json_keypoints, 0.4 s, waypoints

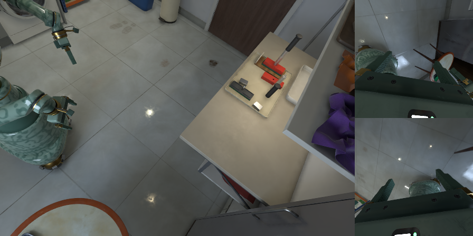R 437 -198 851, 26 24 -94, -10 -96 -27, 110. L 392 156 860, 30 -45 -84, 34 -77 53, 110. Base. Camera 746 -700 1742, 20 47 -86, 98 -9 18
{"right": {"points": [405.3, -226.5, 963.6, 443.2, -135.9, 868.8, 430.3, -260.5, 833.8]}, "left": {"points": [356.5, 210.2, 960.8, 414.5, 106.1, 894.2, 370.1, 206.8, 825.0]}, "base": [0.0, 0.0, 0.000]}

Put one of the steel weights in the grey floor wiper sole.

{"right": {"points": [365.3, -216.2, 1023.2, 415.0, -131.9, 928.0, 427.1, -260.1, 909.7]}, "left": {"points": [339.2, 204.5, 1019.5, 392.8, 105.8, 942.0, 392.6, 227.4, 896.0]}, "base": [-0.2, 0.0, 0.001]}
